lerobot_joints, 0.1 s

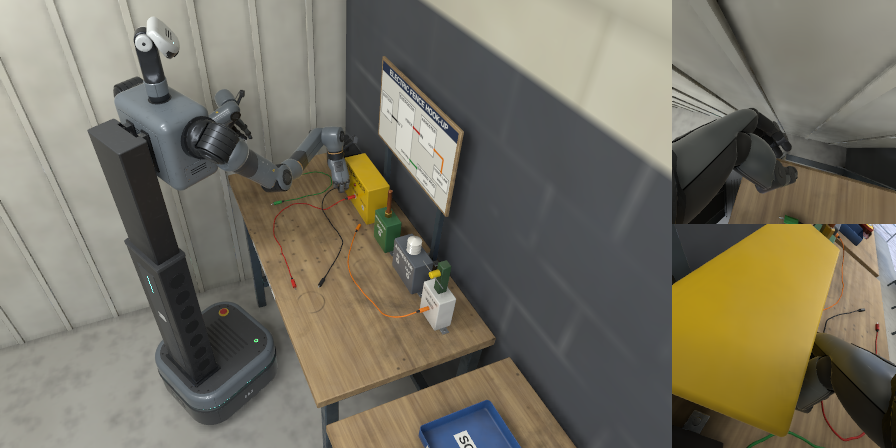R joints 35 9 -19 59 9 -101 143, 608 -217 927, 21 27 -94, -50 -80 -34, 5, tips 16 36 122, 25 58 125, 6 57 124, -14 43 56. L joints 0 13 -16 116 0 -103 131, 495 229 1013, 41 -44 -80, 18 -82 54, 23, tips 17 -27 124, 25 -67 125, 6 -67 125, -13 -40 67. Torso joints 845. Base. Camera -618 -1348 2246, 53 51 -68, 68 -73 -1
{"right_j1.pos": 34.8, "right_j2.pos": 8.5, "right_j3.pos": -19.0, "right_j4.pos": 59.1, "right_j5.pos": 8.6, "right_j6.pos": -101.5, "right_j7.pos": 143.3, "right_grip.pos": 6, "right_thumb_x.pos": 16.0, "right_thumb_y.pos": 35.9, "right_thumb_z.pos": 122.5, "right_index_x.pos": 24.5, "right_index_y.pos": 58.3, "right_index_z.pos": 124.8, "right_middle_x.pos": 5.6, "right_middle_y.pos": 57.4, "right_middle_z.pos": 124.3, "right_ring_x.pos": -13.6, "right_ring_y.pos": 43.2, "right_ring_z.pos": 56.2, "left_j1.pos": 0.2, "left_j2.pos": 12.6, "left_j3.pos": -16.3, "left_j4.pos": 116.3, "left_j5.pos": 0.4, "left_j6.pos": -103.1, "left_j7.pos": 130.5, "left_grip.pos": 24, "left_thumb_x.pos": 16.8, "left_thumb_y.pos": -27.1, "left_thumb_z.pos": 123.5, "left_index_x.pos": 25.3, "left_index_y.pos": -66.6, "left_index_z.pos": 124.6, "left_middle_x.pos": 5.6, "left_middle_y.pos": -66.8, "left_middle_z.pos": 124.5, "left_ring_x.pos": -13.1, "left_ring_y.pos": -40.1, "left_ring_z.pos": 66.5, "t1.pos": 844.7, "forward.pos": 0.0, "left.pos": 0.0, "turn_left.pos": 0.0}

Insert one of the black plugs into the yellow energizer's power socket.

{"right_j1.pos": 36.5, "right_j2.pos": 8.7, "right_j3.pos": -19.1, "right_j4.pos": 56.6, "right_j5.pos": 8.9, "right_j6.pos": -99.8, "right_j7.pos": 143.0, "right_grip.pos": 0, "right_thumb_x.pos": 23.0, "right_thumb_y.pos": 76.9, "right_thumb_z.pos": 98.5, "right_index_x.pos": 22.5, "right_index_y.pos": 34.1, "right_index_z.pos": 112.9, "right_middle_x.pos": 5.6, "right_middle_y.pos": 36.1, "right_middle_z.pos": 111.9, "right_ring_x.pos": -13.5, "right_ring_y.pos": 43.2, "right_ring_z.pos": 56.1, "left_j1.pos": 0.8, "left_j2.pos": 12.5, "left_j3.pos": -16.3, "left_j4.pos": 115.5, "left_j5.pos": 0.5, "left_j6.pos": -103.1, "left_j7.pos": 130.6, "left_grip.pos": 24, "left_thumb_x.pos": 16.3, "left_thumb_y.pos": -26.6, "left_thumb_z.pos": 123.8, "left_index_x.pos": 25.4, "left_index_y.pos": -66.6, "left_index_z.pos": 124.6, "left_middle_x.pos": 5.6, "left_middle_y.pos": -66.6, "left_middle_z.pos": 124.5, "left_ring_x.pos": -13.2, "left_ring_y.pos": -40.0, "left_ring_z.pos": 66.6, "t1.pos": 844.7, "forward.pos": 0.1, "left.pos": 0.0, "turn_left.pos": 0.0}
